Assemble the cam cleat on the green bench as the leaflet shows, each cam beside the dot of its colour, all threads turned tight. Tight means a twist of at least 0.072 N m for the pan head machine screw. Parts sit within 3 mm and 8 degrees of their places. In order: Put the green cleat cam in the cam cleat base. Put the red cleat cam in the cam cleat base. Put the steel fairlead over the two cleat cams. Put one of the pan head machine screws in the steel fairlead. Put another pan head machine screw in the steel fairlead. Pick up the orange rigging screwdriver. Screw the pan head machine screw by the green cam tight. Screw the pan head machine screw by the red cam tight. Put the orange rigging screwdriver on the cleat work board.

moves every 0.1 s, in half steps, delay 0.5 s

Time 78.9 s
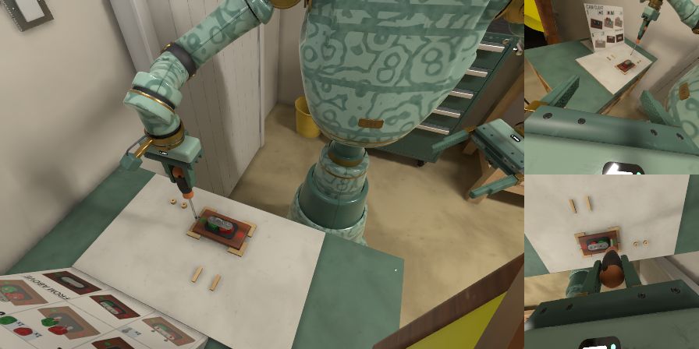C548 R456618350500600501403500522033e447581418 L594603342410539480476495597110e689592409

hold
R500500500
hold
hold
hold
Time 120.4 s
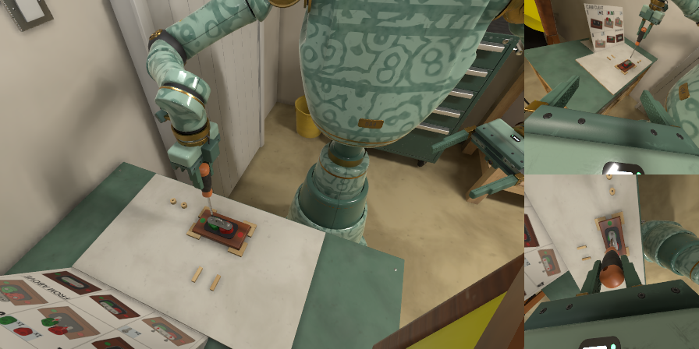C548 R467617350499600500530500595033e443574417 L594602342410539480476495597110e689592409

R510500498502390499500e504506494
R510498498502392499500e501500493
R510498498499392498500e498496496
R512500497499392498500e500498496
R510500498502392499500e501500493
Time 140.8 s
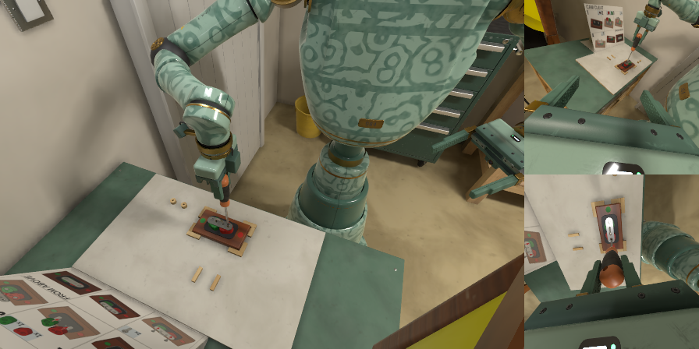C548 R477623347499600499549501587033e444575412 L594603342410539480476495597110e689592409

R499504498499620498500
R500504500497620499500
R500504500497620499500e497496503
R497504499497612499500
R497504499499572498500
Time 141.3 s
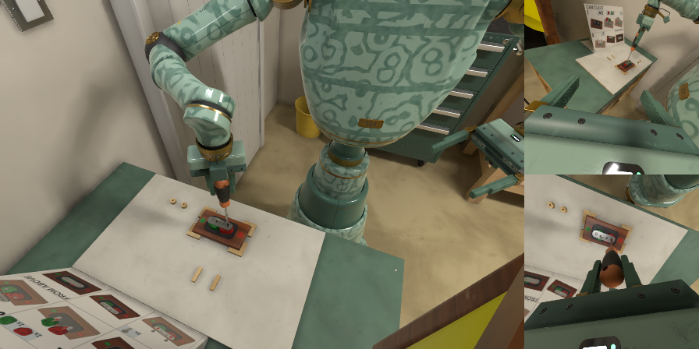C548 R477624347499600500600501506033e443572410 L594603342410539480476495597110e689592409

R500504500
hold
hold
R500498500499496498500
R500492500499484498500
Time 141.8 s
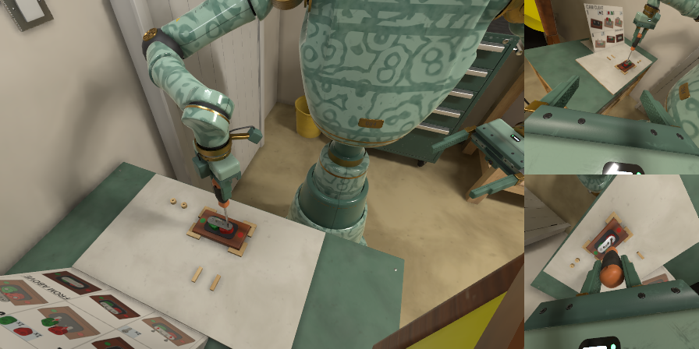C548 R477624347499600501551501414033e442570410 L594603342410539480476495597110e689592409

R502490499499444498500
R503494501500404500500
R503498501500388500500e505514502
R503498501500384500500
R503500501502382499500
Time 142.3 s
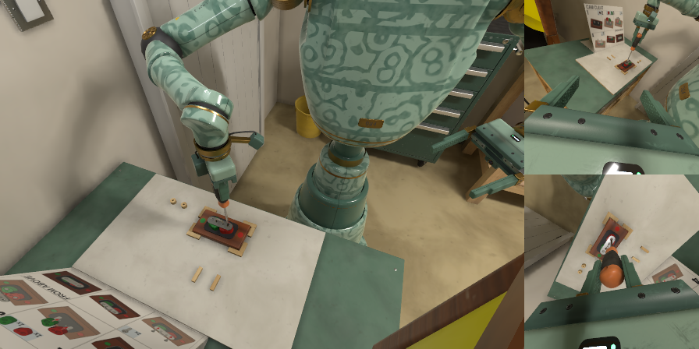C548 R477624347500600501542501409033e442569410 L594603342410539480476495597110e689592409

R503500501502382499500e507514501
R502500504500382500500
R500500504500382500500
R501498502500382500500e508516503
R501498502500384500500
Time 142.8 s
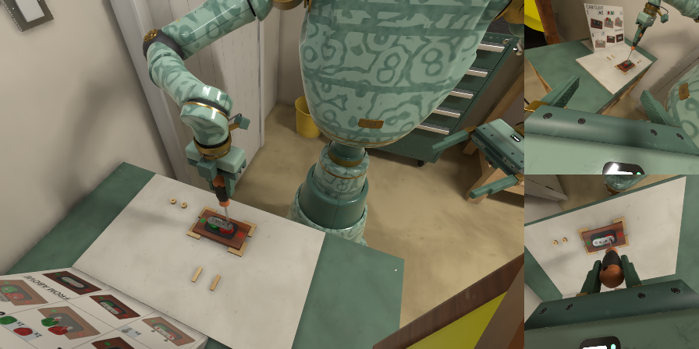C548 R477622347500600500598500481033e442571410 L594603342410539480476495597110e689592409

R499500503500384500500
R499500503500384500500e509518505
R499498503500384500500
R499500503500382500500e511520504
R498500501500384500500
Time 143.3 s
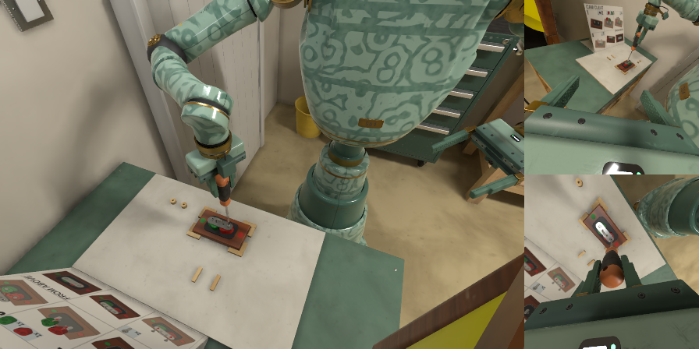C548 R477622347500600500569500573033e444574411 L594603342410539480476495597110e689591409

R498500501500384500500e512520503
R496498502500384500500
R498500501500382500500e516524502
R497498499500384500500
R499500498500384500500e520526500
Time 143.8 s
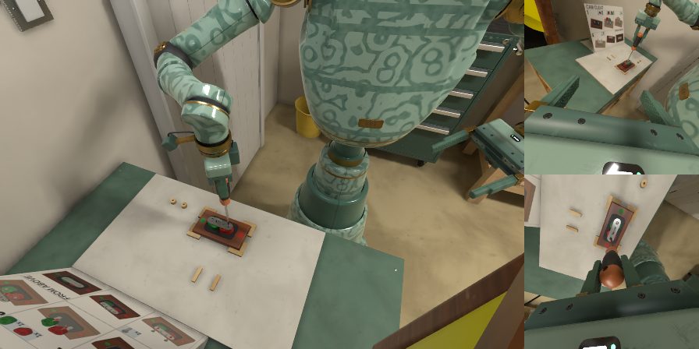C548 R477622348500600500456500590033e447580413 L594603342410539480476495597110e689592409

R499498498500384500500e513516499
R500500500500392500500
R500506500500432500500
R500514500502484499500
R500510500500546500500
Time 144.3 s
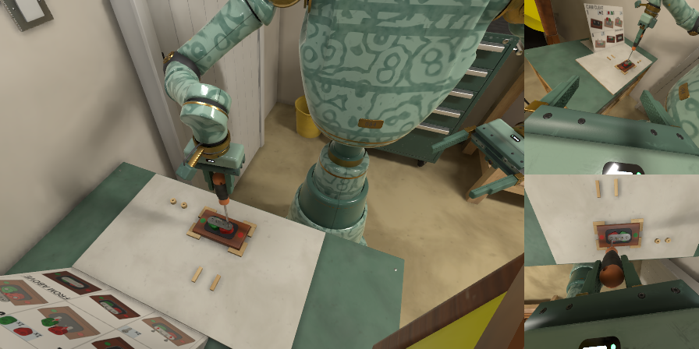C548 R476622348500600500400500501033e451586413 L594603342410539480476495597110e689592409

R502508504501594502500
R500506504500616500500e485478500
R499506503502620499500
R502506504502620499500e488482497
R503506503503620501500
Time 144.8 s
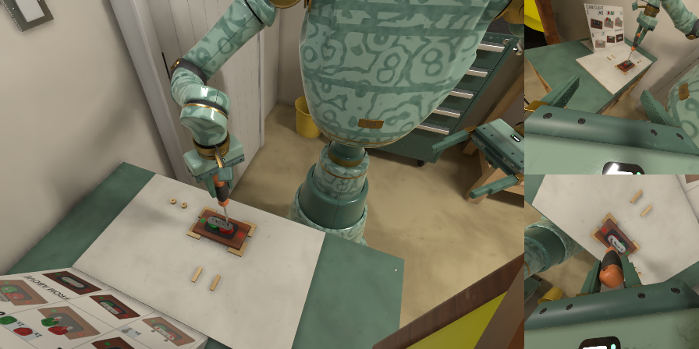C548 R476623347500600500418500443033e453588413 L594602342410539480476495597110e689592409

R503506503502620499500e489484496
R503506503502620499500
R503506503502620499500
R503506501501620497500e494488496
R503506501501622497500
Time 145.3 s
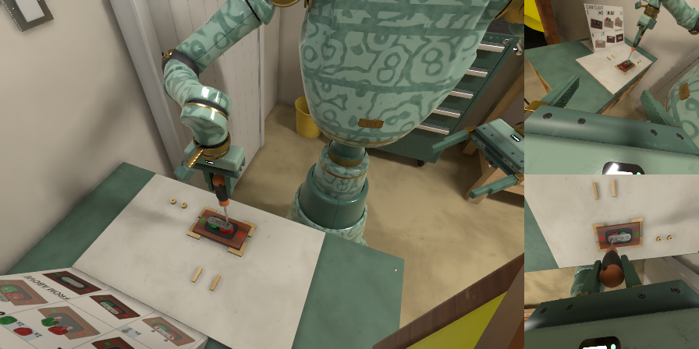C548 R476624348500600499408500539033e448582414 L594603342410539480476495597110e689592409

R503506501501620497500
R502506499501620497500e497492497
R504506498501620497500
R504506498499622498500
R502506499499620498500
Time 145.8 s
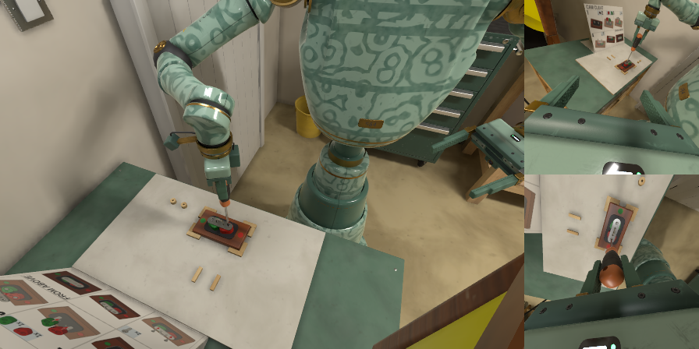C548 R477624348499600499495501600033e445578413 L594603342410539480476495597110e689592409

R499506498498620496500e497494499
R499506498498622496500
R499506498499620498500
R499506498499620498500
R500506500497622499500e497496503
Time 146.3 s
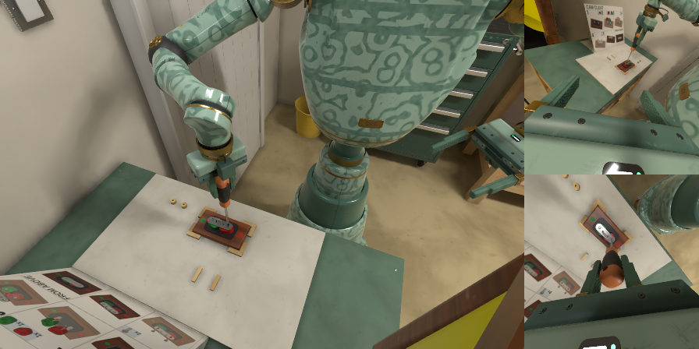C548 R477624347498600500588501548033e444574411 L594603342410539480476495597110e689592409

R500506500497612499500
R500506500497572499500
hold
hold
hold
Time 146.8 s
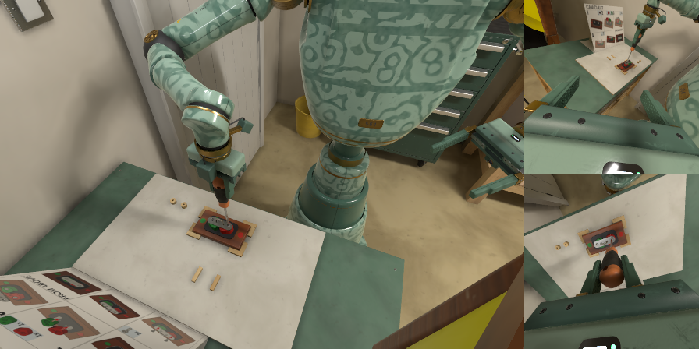C548 R477624347500600501575501434033e442570410 L594603342410539480476495597110e689592409

R500498500499496498500
R500490500499484498500
R502488499499444498500
R502494499500404500500
R503498501500388500500e509516500
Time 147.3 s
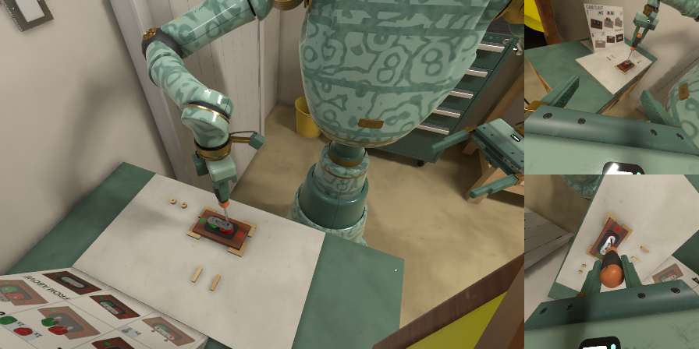C548 R477624347499600500541501409033e442570410 L594602342410539480476495597110e689592409

R503500501502384499500
R503500503503382501500
R502500504501382502500
R501498502500384500500e507516506
R501498502500384500500
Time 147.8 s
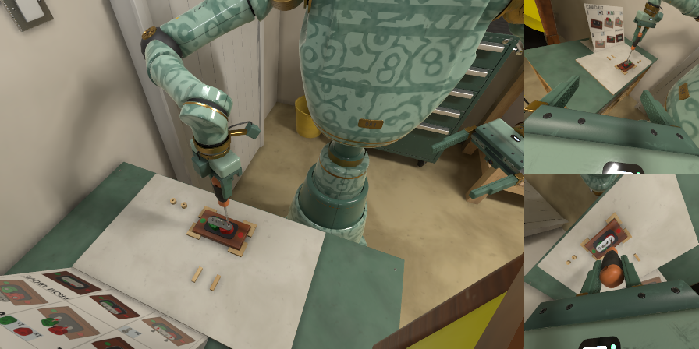C548 R477622347500600500574500432033e442570410 L594602342410539480476495597110e689592409

R502500504500382500500
R499500503500382500500e508516503
R499500503502384499500
R499500503502384499500e511518504
R499498503500384500500
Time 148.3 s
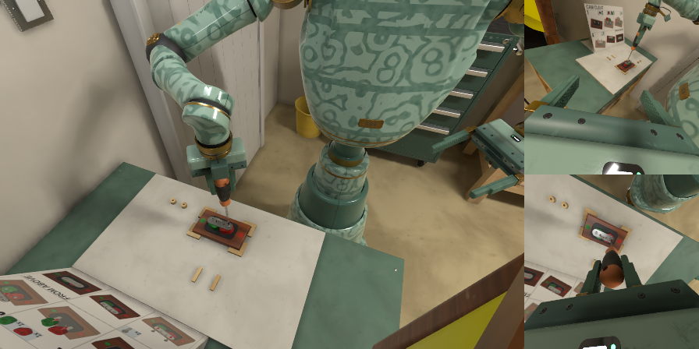C548 R478622347500600500589500545033e444574411 L594602342410539480476495597110e689592409

R499498503500382500500e511520504
R498500501500382500500
R497500499500384500500
R498500501500384500500e517522503
R498500501500384500500
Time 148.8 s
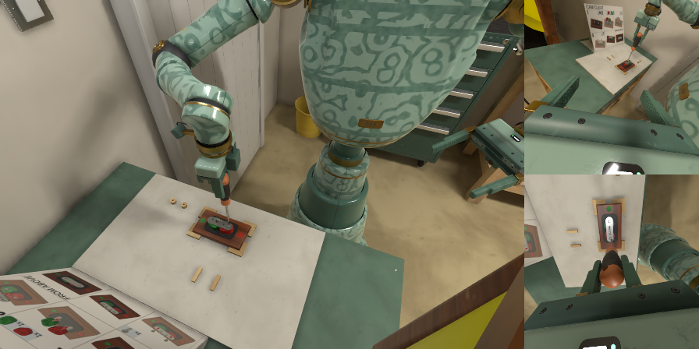C548 R477622348500600501511499599033e446578412 L594602342410539480476495597110e689592409

R500500500500384500500e520526500
R499498498500384500500
R499498498502382499500e505508498
R499500498502390499500e497494497
R499508498500432500500
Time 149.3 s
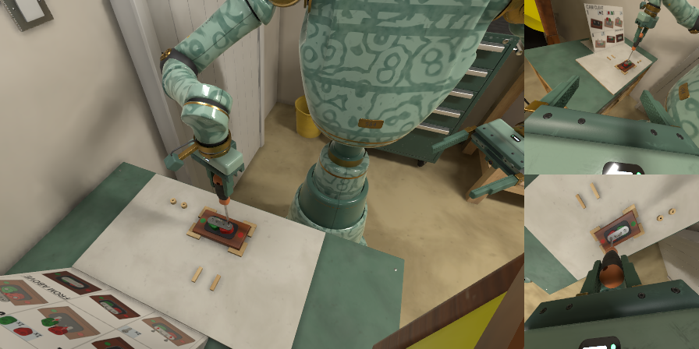C548 R477622348500600500416500554033e449583413 L594602342410539480476495597110e689592409

R498512501500476500500
R501510502
hold
hold
hold
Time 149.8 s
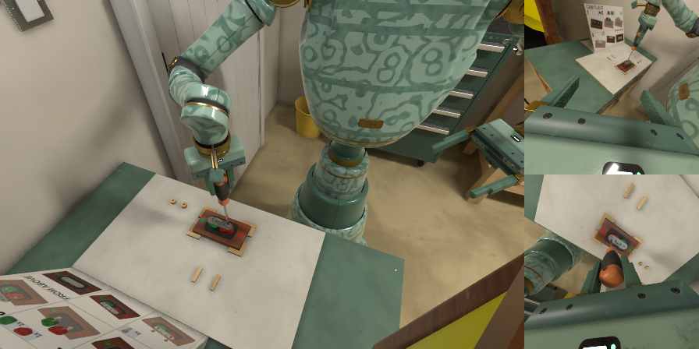C548 R476623347500600500416500445033e452587413 L594602342410539480476495597110e689591409

R499508503500550500500
R500508504500600500500
R500506504500620500500
R502506504502620499500e486482498
R501506502502620499500
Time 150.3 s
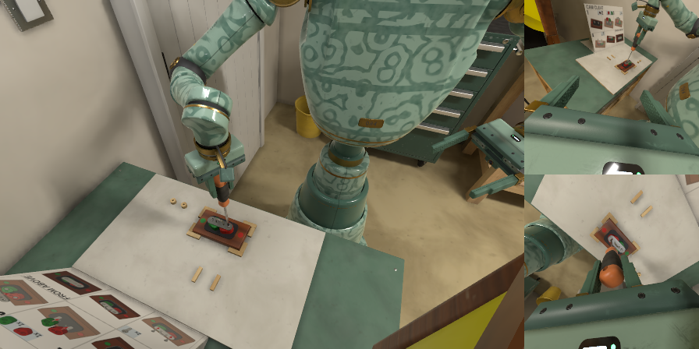C548 R477623347500600500419499441033e452587413 L595603342410539480476495597110e689591409

R503506503502620499500e489484496
R503506503502620499500
R503506503502620499500e494486496
R503506503501620497500
R504506500501620497500
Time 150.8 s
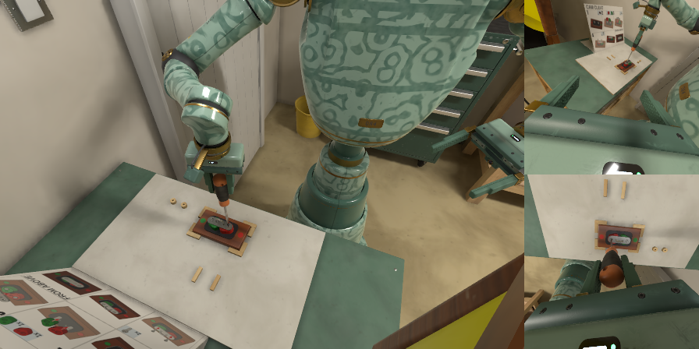C548 R477624348500600499402500518033e449583413 L594603342410539480476495597110e689592409

R504506500501620497500e495492494
R504506500501620497500
R504506500501620497500
R504506498499620498500e497492497
R502506499499620498500
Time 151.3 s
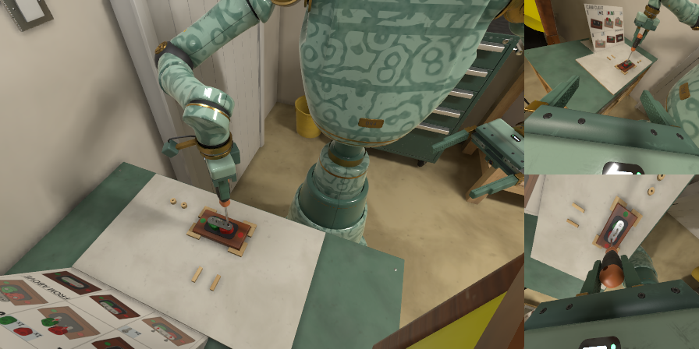C548 R477624348499600499484501599033e445577412 L594603342410539480476495597110e689591409

R501506497498622496500
R501506497498622496500e496494502
R502506499499620498500
R502506499497622499500
R499506498497622499500
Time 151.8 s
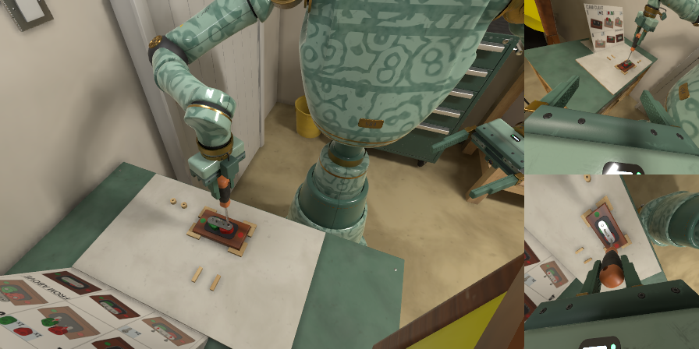C548 R477624347498600500575501567033e444574411 L594602342410539480476495597110e689592409

R499506498497622497500e497496503
R497506499497612499500
R500506500497570499500
hold
R500506500497506499500
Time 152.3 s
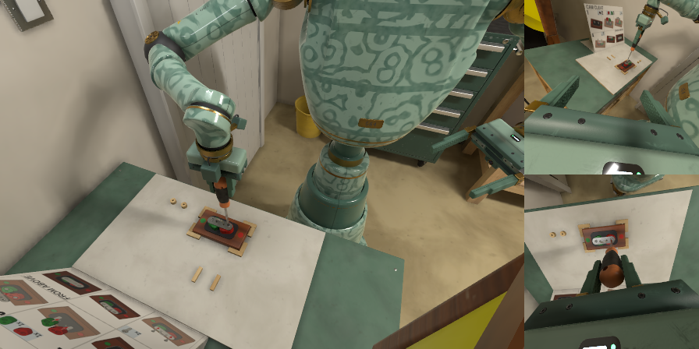C548 R477624347499600500587501452033e442570410 L595603342410539480476495597110e689592409

hold
hold
R501498497499496498500
R502490499499482498500
R502488499499444498500
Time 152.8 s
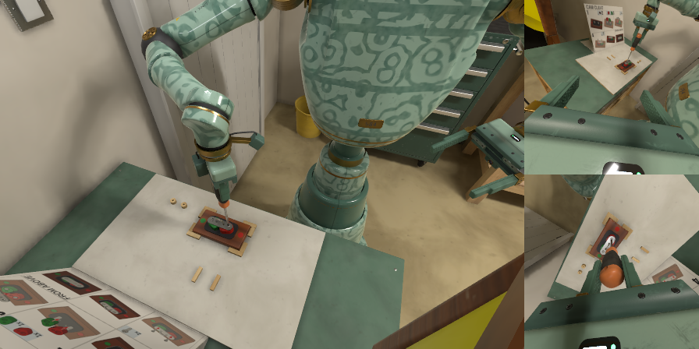C548 R477624347499600500541501409033e442570410 L594602342410539480476495597110e689592409

R503494501500406500500
R503498501500388500500e507516501
R503498501500384500500
R503500501500382500500
R503500501501382502500
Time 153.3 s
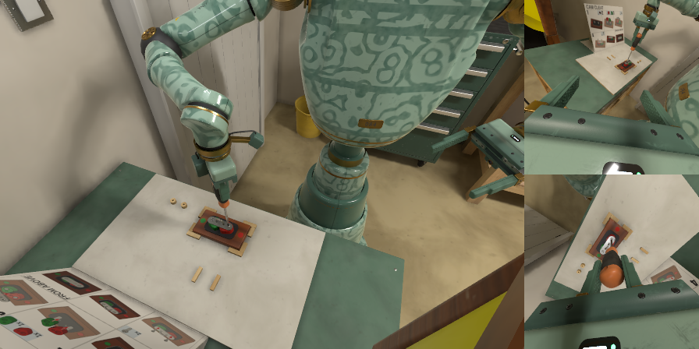C548 R477623347500600500551500414033e441569410 L594603342410539480476495597110e689592409

R502500504501382502500e508516503
R500500504502384499500
R500500504502384499500
R501498502500382500500e508516503
R501498502500384500500
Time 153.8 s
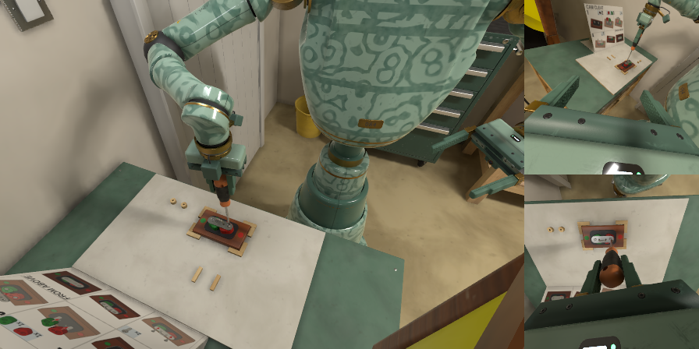C548 R478622347500600500600500492033e443572410 L594603342410539480476495597110e689592409

R499500503500384500500
R496500502500382500500e511518504
R496500502500382500500
R498498501500384500500e512520503
R498498501500384500500
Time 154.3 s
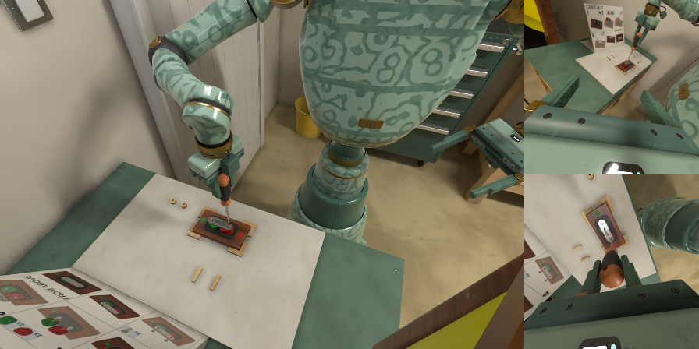C548 R478622348500600500542500591033e445576412 L594603342410539480476495597110e689592409

R498500501500382500500e514522502
R498500501500384500500
R499498498500384500500e518524501
R499498498500384500500
R499500498502382499500
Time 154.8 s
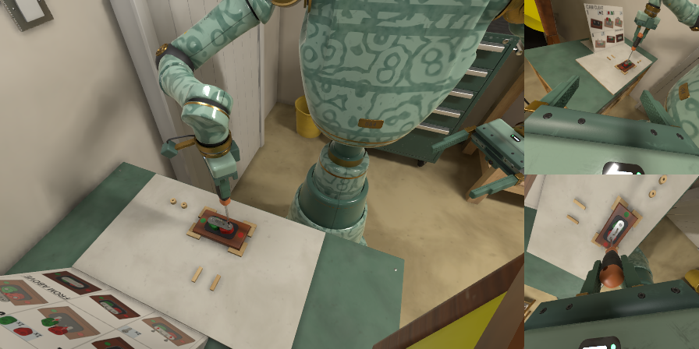C548 R477622348500600500438500578033e447581413 L594603342410539480476495597110e689592409

R499502498500390500500e507508497
R500508500500432500500
R499512503
R501508502
R501506502
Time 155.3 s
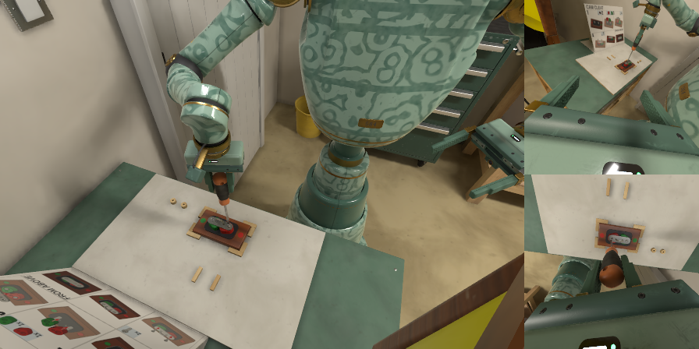C548 R477622348500600500400500491033e451586413 L594602342410539480476495597110e689591409

R500506500502500499500
hold
hold
R501506502500550500500
R502506504500598500500e488488503
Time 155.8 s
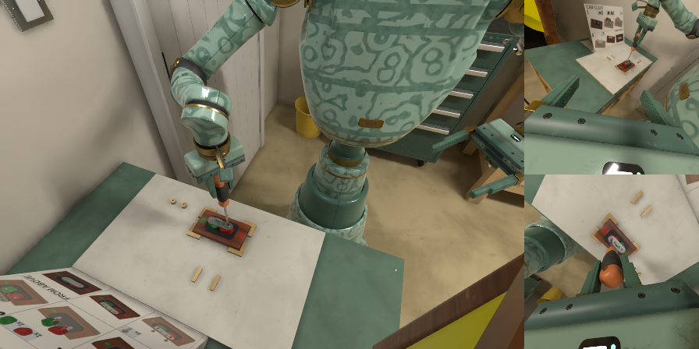C548 R477624347500600499419499442033e453588413 L595603342410539480476495597110e689592409

R502506504500616500500
R502506504500616500500e487482499
R502506504502616499500
R503506503502618499500e490482498
R503506503502618499500
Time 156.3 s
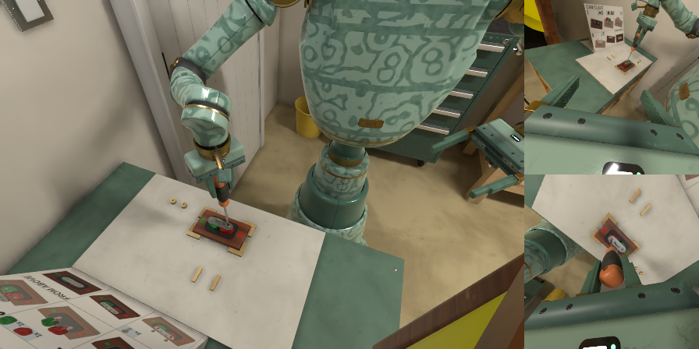C548 R477624347500600499407500463033e451586413 L594603342410539480476495597110e689592409

R503506503502616499500e492486497
R503506501501618497500
R503506501501618497500
R504506500501618497500e493490494
R504506500501618497500
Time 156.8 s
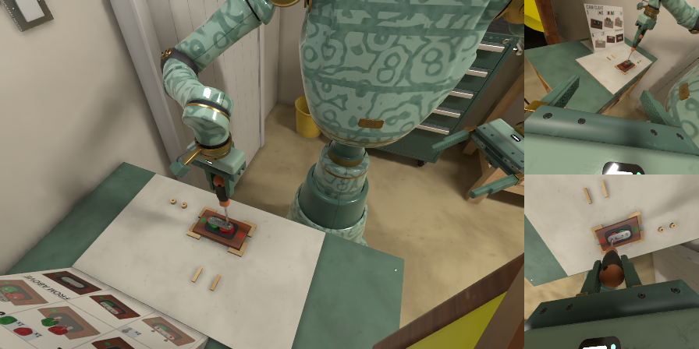C548 R477624348499600499424500565033e447581413 L594602342410539480476495597110e689591409

R504506500501618497500
R504506498499618498500e497492497
R504506498499618498500
R502506499498616496500
R501506497498618496500e496494502
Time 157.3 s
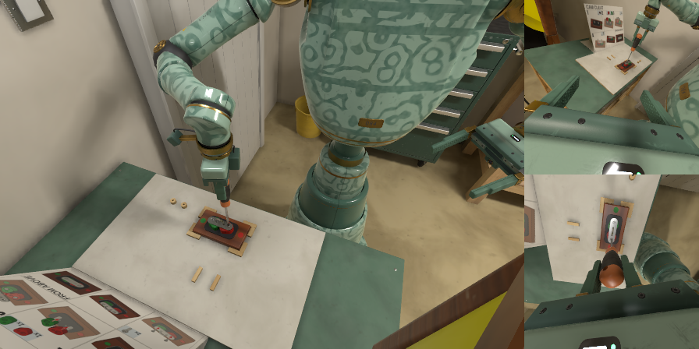C548 R477624348499600499512501599033e445577412 L594603342410539480476495597110e689592409

R501506497498618496500
R501506497497618499500
R500506500497612499500
R500500500500462500500e501504502
hold
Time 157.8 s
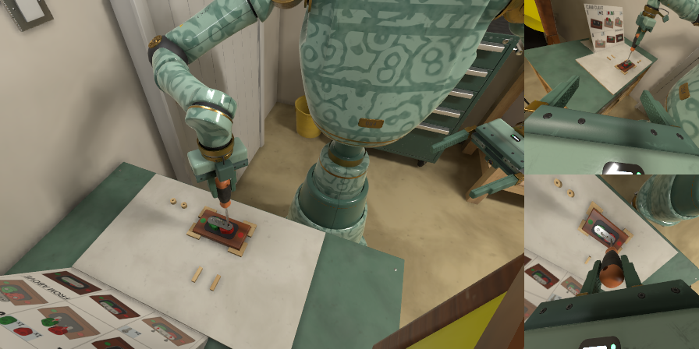C548 R478624347498600500593501535033e444574411 L594603342410539480476495597110e689592409

hold
hold
hold
R500500500500514500500
R500500500500526500500
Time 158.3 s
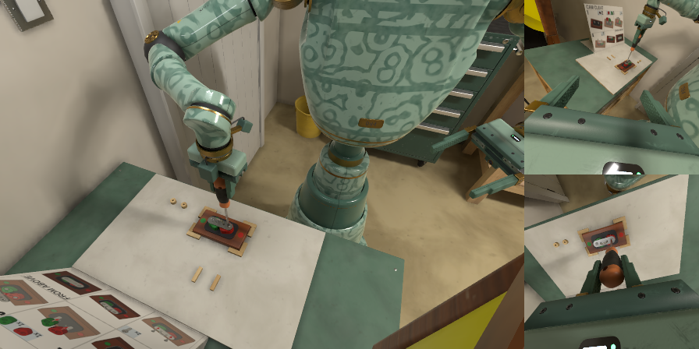C548 R477624347499600501596502473033e443572410 L594603342410539480476495597110e689592409

R498500501498532501500
R498502501498530501500
R498502501500518500500
R499502498500508500500
hold
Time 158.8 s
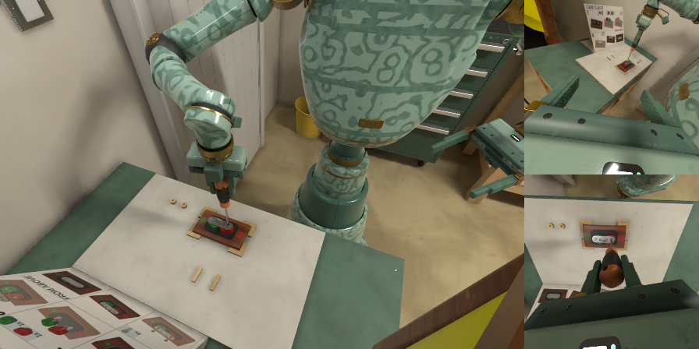C548 R477624347499600501599502484033e443572410 L594602342410539480476495597110e689592409

R500502500
R500502500500500500500
R500502500500492500500
R500500500500484500500
R500486500500486500500
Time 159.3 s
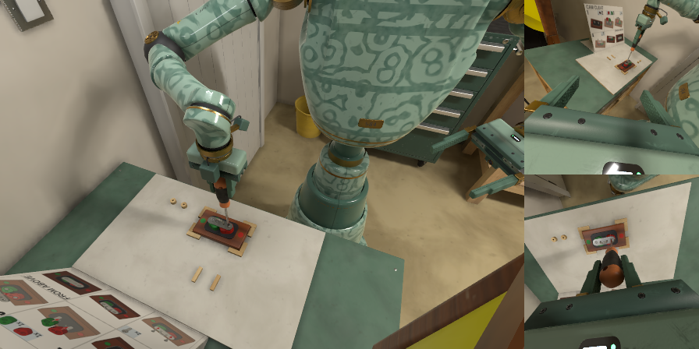C548 R477624347499600501594501465033e443571410 L594603342410539480476495597110e689592409

R500470500
R501464502
R501468502
R500482500
hold
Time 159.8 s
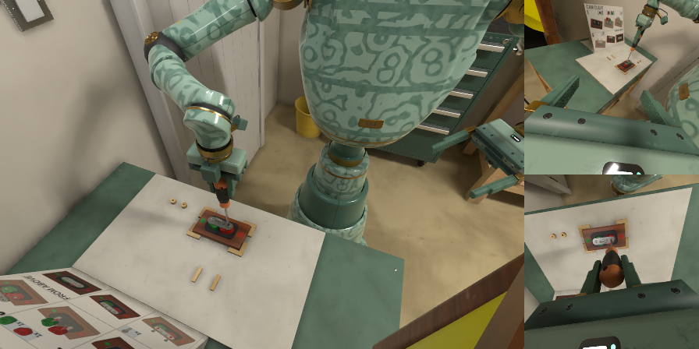C548 R477624347499600501596502472033e443572410 L594603342410539480476495597110e689592409

R500498500
hold
hold
R502500499
R503500497502506499500e506510495
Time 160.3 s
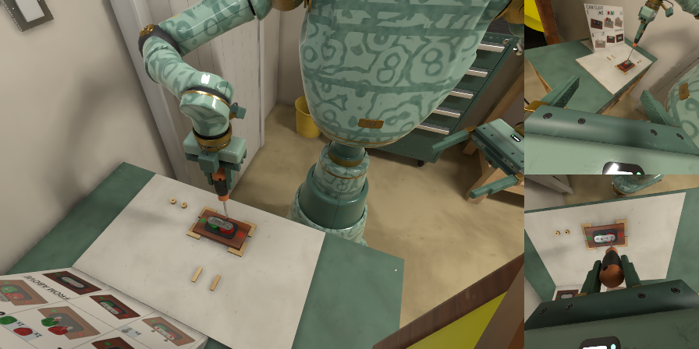C548 R477617347499600501596502473033e441568409 L594603342410539480476495597110e689592409

R507500490504512498500e511514484
R511500484505518498500e513514475
R515500476507526497500e515514465
R517500468511536495500e520514456
R518500461514550492500e523512453
R516498453514564487500e523508453
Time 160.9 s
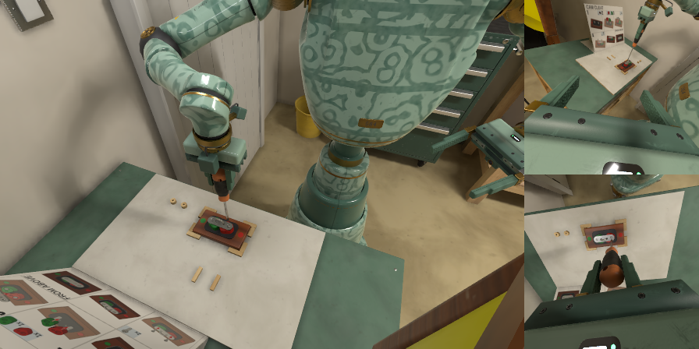C548 R478617346499600502595501470033e442568408 L594602342410539480476495597110e689592409

R511496447516580482500e521506460
R497498440515602476500e517512475
R475502439512618468500e512522501
R453508449504618465500e503532531
R436512465498608470500e500536555
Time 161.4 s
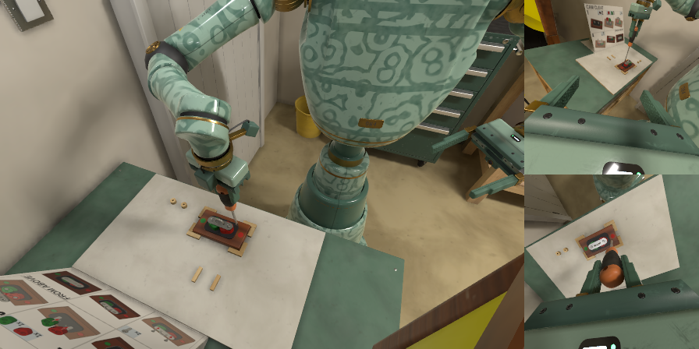C548 R482617336510599512575501433033e448572395 L594603342410539480476495597110e689591409

R427516480493596475500e499538566
R420520492488586479500e501538576
R414526503487580482500e505540581
R409528512485576485500e514540581
R408532524484572489500e523542582
